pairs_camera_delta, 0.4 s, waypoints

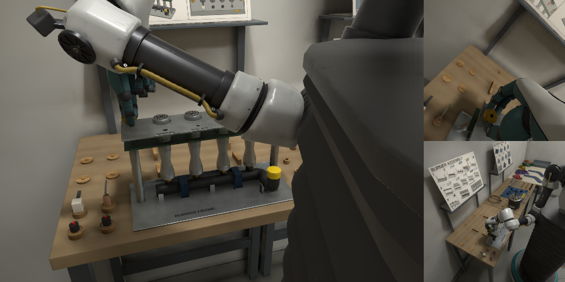R -150 -47 554, 2 90 44, -24 -42 88, 18, tips 14 31 124, 23 65 125, 7 63 125, -10 43 56, -22 41 51. Base. Camera 393, -2 -90 -44

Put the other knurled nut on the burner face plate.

position x=-2 y=+0 z=+1 rotation rx=+0.2 ry=+18.8 rz=+9.0 grip=-1 thumb thumb_x=+0 thumb_y=-1 thumb_z=+0 index index_x=+0 index_y=+1 index_z=+0 middle middle_x=+0 middle_y=+2 middle_z=+0 ring ring_x=+0 ring_y=+0 ring_z=+0 little little_x=+0 little_y=+0 little_z=+0 | base forward=+0 left=+0 turn_left=+0.0
